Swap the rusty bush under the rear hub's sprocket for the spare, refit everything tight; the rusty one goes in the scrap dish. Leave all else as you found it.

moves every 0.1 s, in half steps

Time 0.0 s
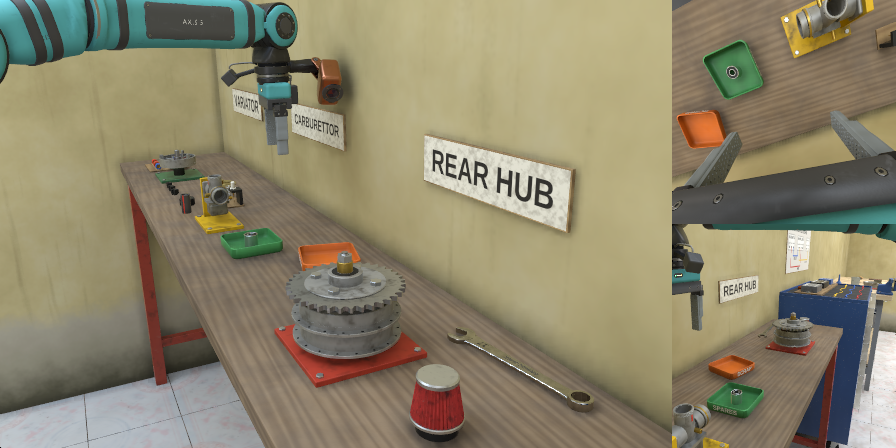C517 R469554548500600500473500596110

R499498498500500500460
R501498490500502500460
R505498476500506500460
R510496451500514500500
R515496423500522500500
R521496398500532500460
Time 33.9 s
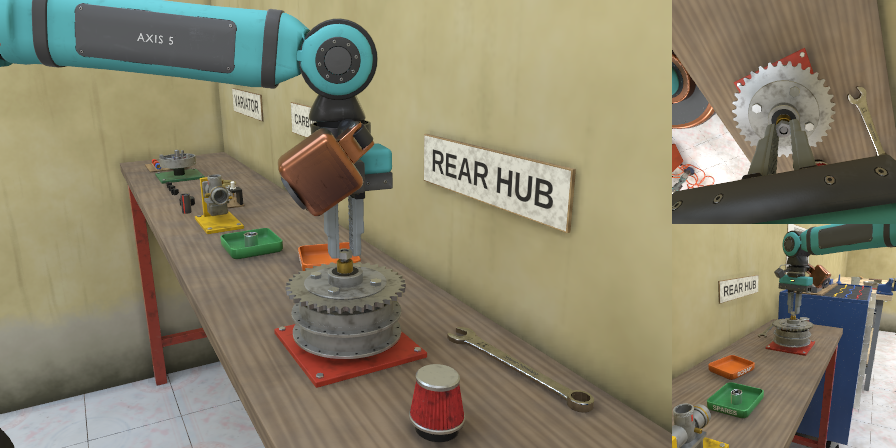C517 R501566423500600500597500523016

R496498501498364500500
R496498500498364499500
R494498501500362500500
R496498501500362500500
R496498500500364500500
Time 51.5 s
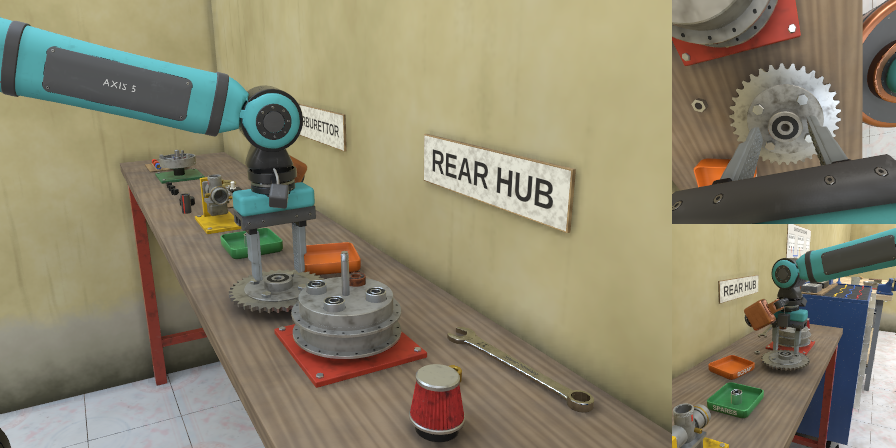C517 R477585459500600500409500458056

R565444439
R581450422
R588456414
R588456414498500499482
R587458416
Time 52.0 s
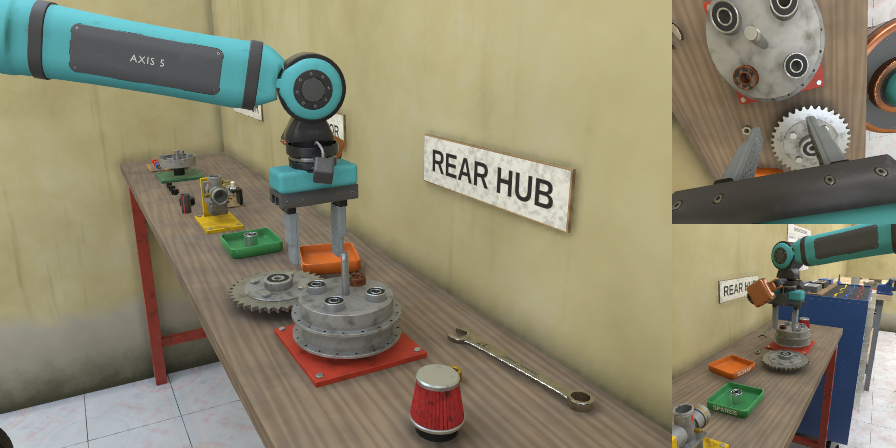C517 R494574443500600501409500459043

R572476429
R550510450
R525536474
R508544491
R501534498
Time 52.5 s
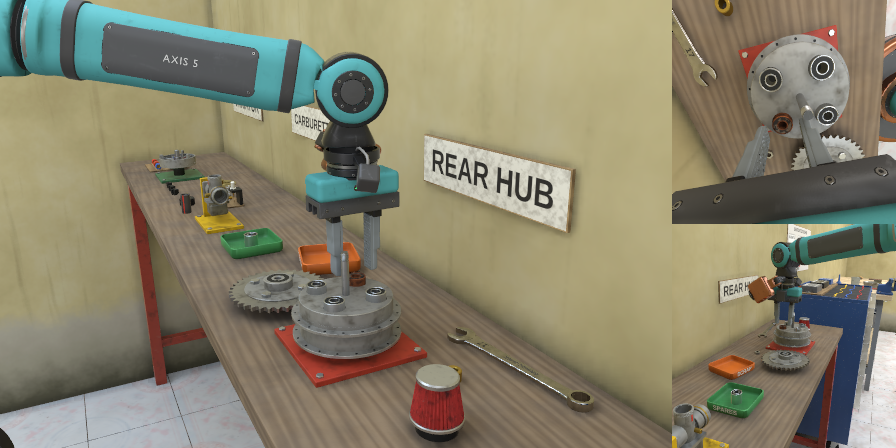C517 R504576433500600500409500458038

hold
hold
hold
R497498501500500500462
hold
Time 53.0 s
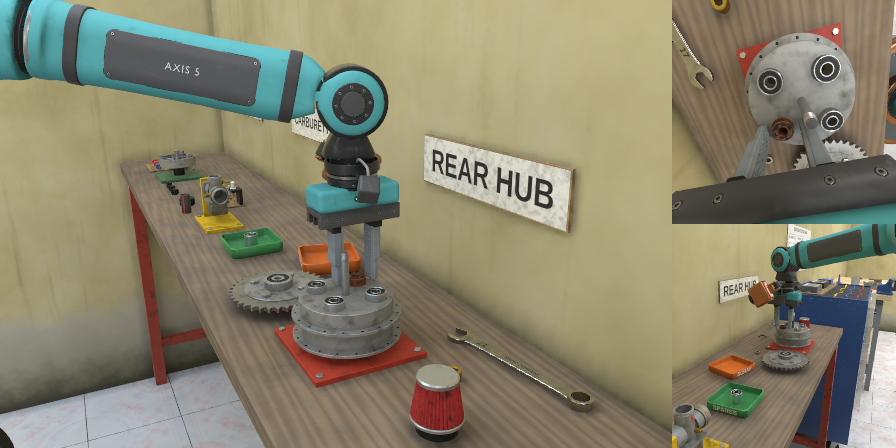C517 R505578433500600500409500459028

hold
hold
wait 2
R496484500
R496468500
R496440505
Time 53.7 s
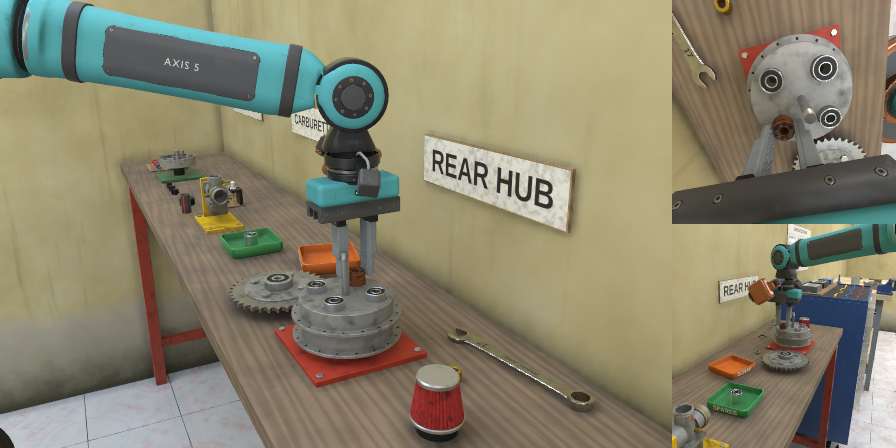C517 R505575433500600500409500459025

R493426515
R490432546
R484456579
R480490607
R478514620
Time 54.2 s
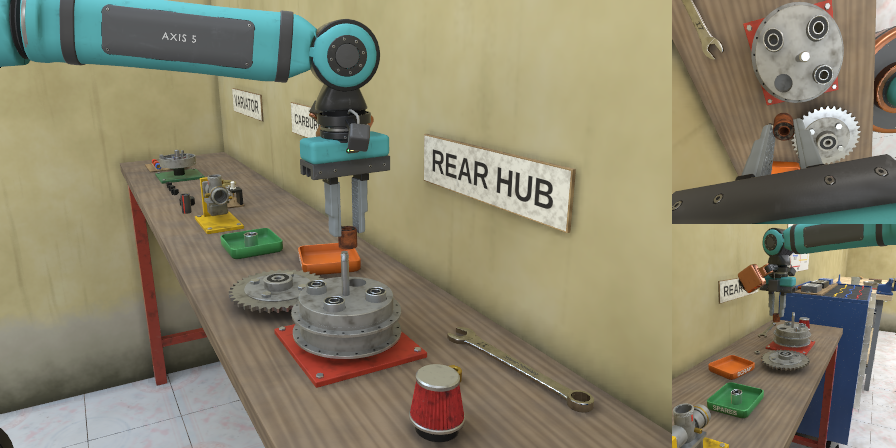C517 R502565444500600499409500459025

R476530623
R475534625
R476534623
R478534624
R478536624
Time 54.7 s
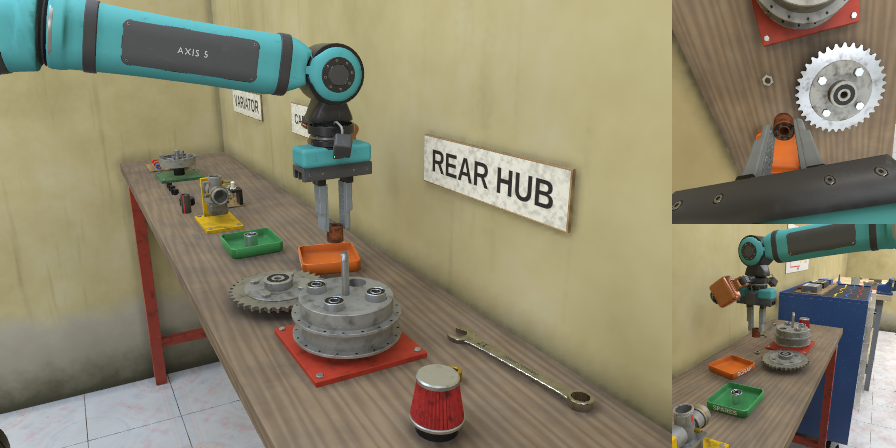C517 R497573474500600499409500459025

R476534623
R477530615
R480528601
R487530571
R491528542
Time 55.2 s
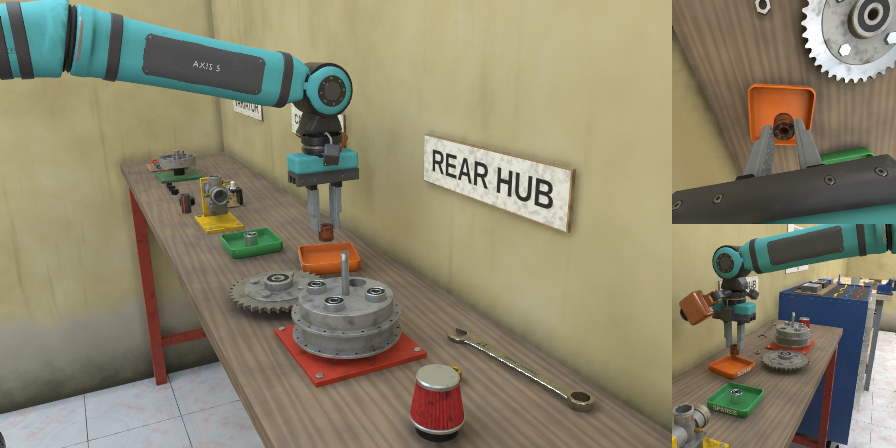C517 R494580495500600499409500459025

R497518516
R498508504
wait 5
R499498497
R500498496
hold
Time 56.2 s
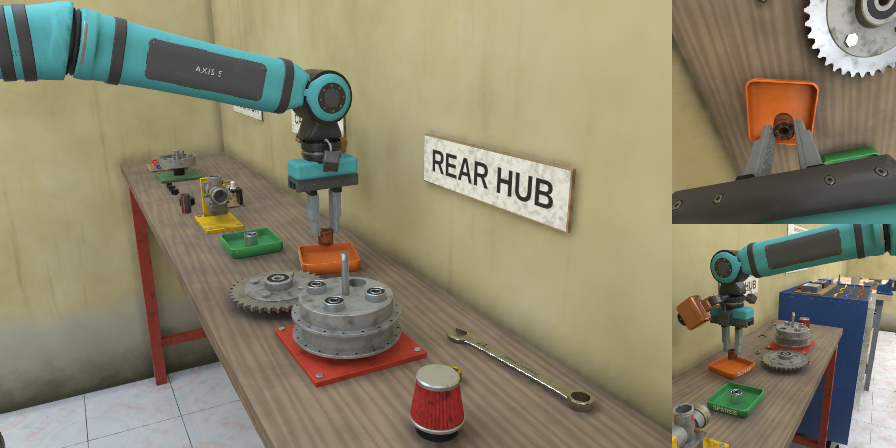C517 R493583497500600500409500458025

hold
hold
R498510499
R498524499
R500534500
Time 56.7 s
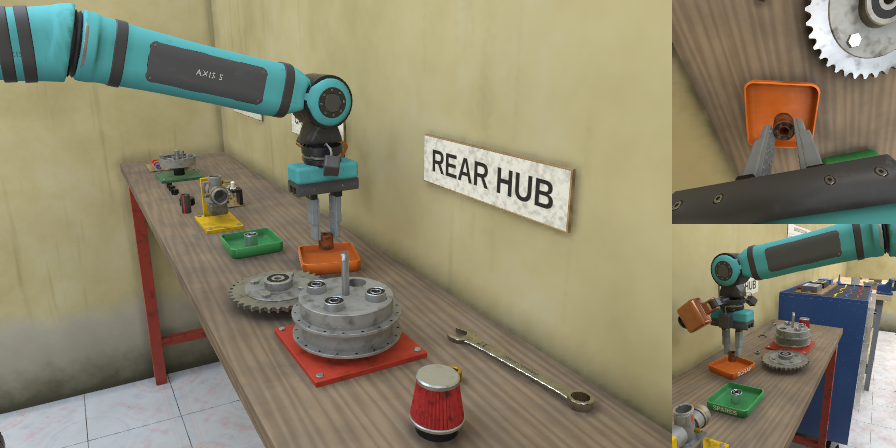C517 R493585497500600500409500459025

R500534500
R500528500
R498524499
R498514499
hold
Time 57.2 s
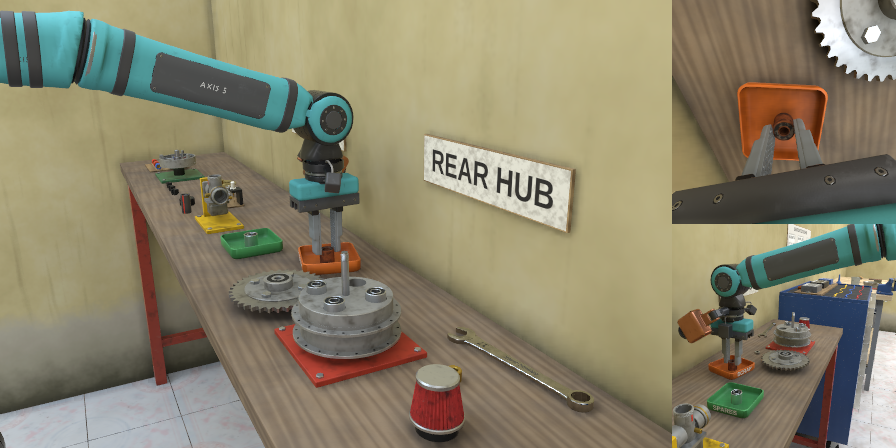C517 R494591497500600500409500458025

R498498499
hold
hold
R498498499501500498513
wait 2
R498498499500500500500
R500490500
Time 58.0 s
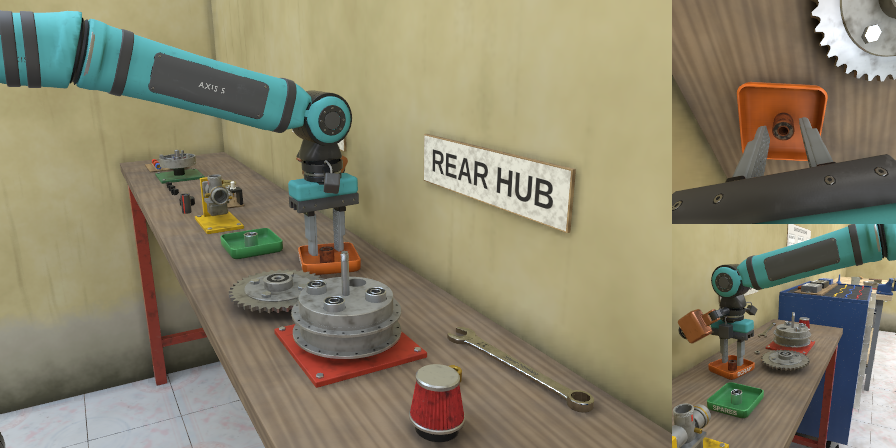C517 R494591497501600500409501458038

R498476499
R487462505500502500500
R463456518500508500500
R434460538500514500500
R408472556500522500500
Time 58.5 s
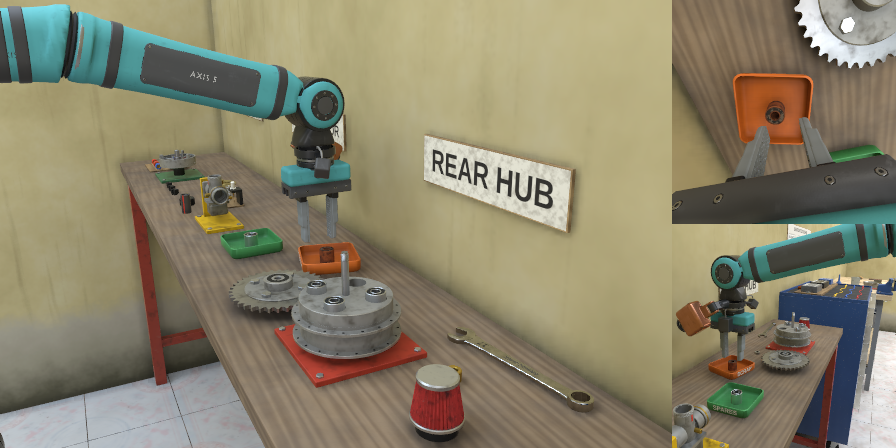C517 R489585500500600500407500462038

R391484565500526500500
R385492568502528501500
R388492566502524501500
R396494560502520501500
R412494551502514500500
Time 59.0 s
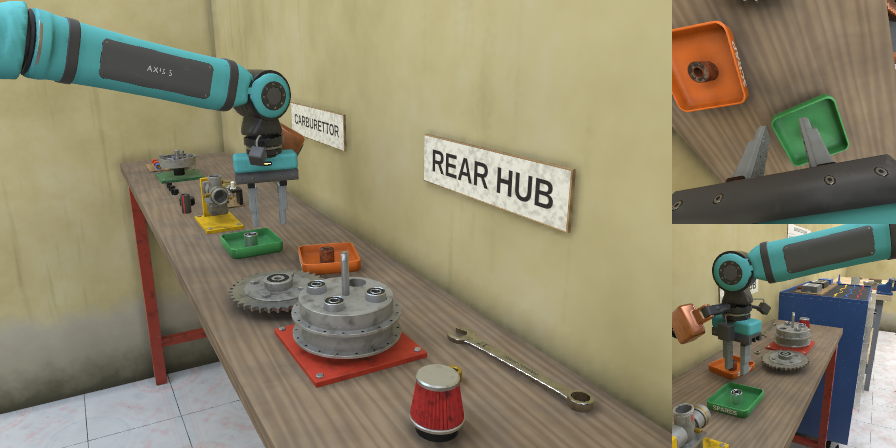C517 R465583514501600500402501480038

R435496537
R459494523
R480496511
hold
hold
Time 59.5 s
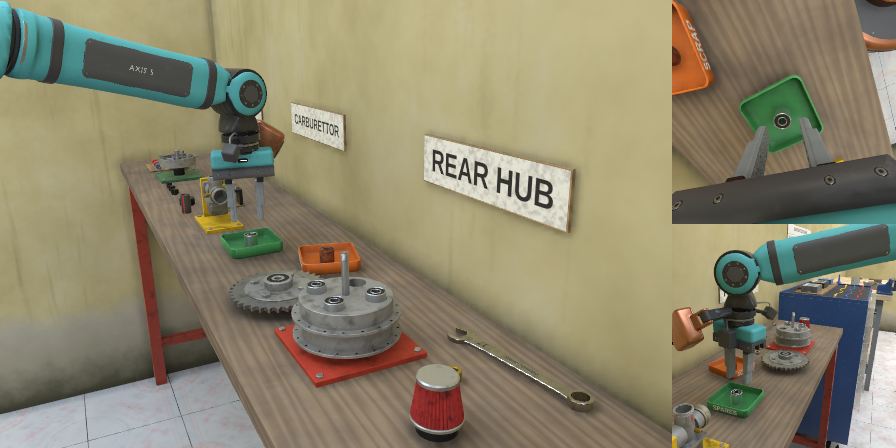C517 R456582520501600500401501483038

hold
R500506500
R502518502500502500500
R503532505
R501540504
R500538502
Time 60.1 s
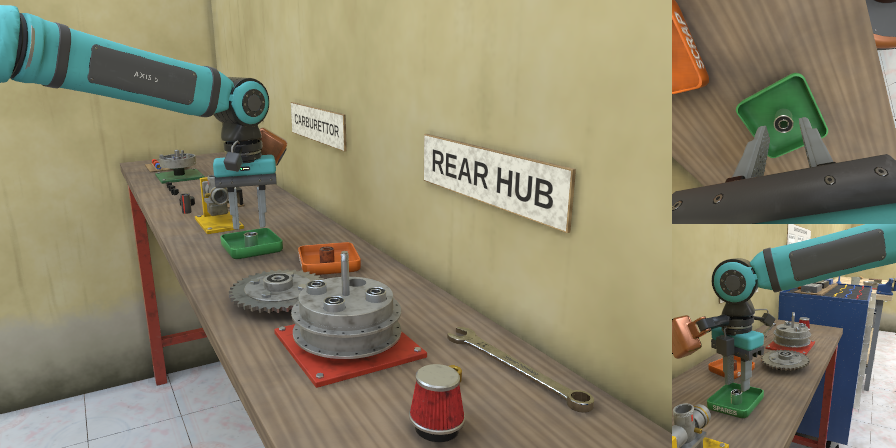C517 R457587521500600500401500484038

R498532500
R498518498
hold
hold
hold
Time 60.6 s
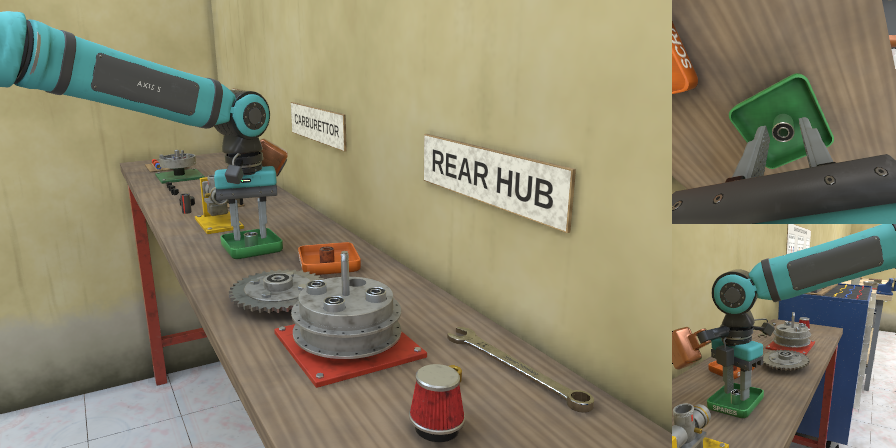C517 R457592521500600500401500484038

R500498500500500500462
hold
hold
R498498498
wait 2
R498482498
